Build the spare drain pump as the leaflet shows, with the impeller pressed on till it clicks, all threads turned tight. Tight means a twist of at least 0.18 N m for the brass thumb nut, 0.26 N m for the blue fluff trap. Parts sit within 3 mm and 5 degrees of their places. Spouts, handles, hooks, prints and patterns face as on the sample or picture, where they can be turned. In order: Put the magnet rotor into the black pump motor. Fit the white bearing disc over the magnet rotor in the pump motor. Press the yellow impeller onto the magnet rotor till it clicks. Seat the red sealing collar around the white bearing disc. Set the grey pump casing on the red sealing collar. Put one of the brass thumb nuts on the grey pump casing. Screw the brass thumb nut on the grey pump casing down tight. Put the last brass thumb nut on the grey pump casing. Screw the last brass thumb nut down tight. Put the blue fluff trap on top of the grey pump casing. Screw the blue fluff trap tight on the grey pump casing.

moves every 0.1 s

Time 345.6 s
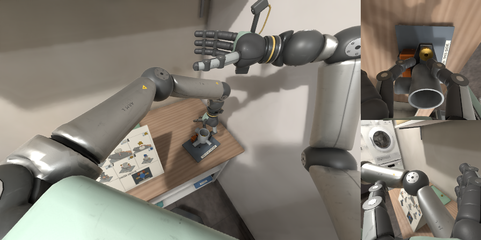C549 R511535336401507508508502600126t500425645i523574647m500574647r477574647e597585285 L539660365500600499558500418018t500519645i523398629m500483646r477397629e480556332

hold
hold
L506499494
L511498491
L513500496
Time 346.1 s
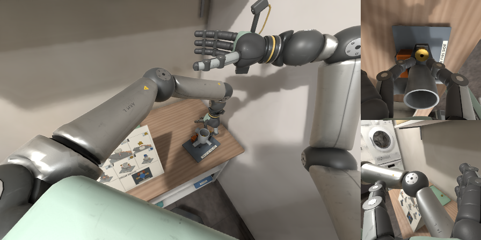C549 R511535336401507508508502600126t500425645i523574647m500574647r477574647e597585285 L541660363499600499557500418018t500518645i523398629m500483646r477397629e482556331

L510501504
L512501505
L512501504
L502499506
L490498507
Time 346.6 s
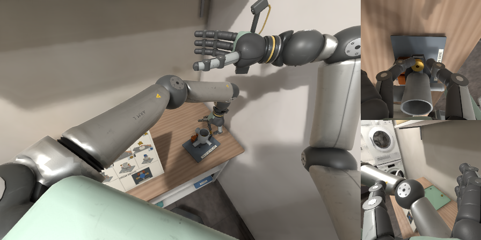C549 R511535336401507508508502600126t500425645i523574647m500574647r477574647e597585285 L546660366499600499557500418018t500518645i523398629m500483647r477397629e490559326

L485499502
L486502493
L485501491
L485500492
L495500492t500501500e496505502
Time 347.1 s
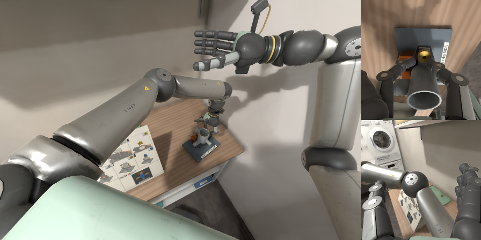C549 R511535336401507508508502600126t500425645i523574647m500574647r477574647e597585285 L540660365500600500558500418017t500518645i523398629m500483646r477397629e481556332

L507499491
L512500496
L511501503
L512501505
L511500504
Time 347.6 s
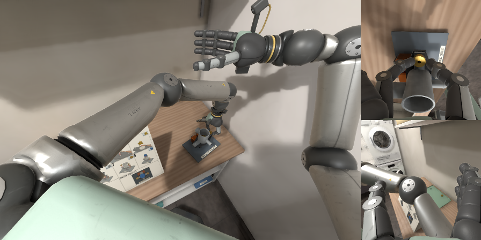C549 R511535336401507508508502600126t500425645i523574647m500574647r477574647e597585285 L545660365499600500558500418019t500519645i523398629m500482647r477397629e488559328

L502499506
L490498507
L485499502
L486501493
L485501491
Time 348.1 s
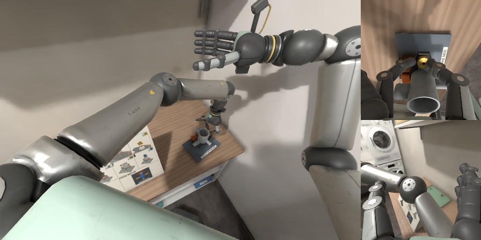C549 R511535336401507508508502600126t500425645i523574647m500574647r477574647e597585285 L543660366500600500557500418018t500519645i523398629m500483646r477397629e485558329

L485501492
L495500491t500500501
L507498491
L512499496
L511501504
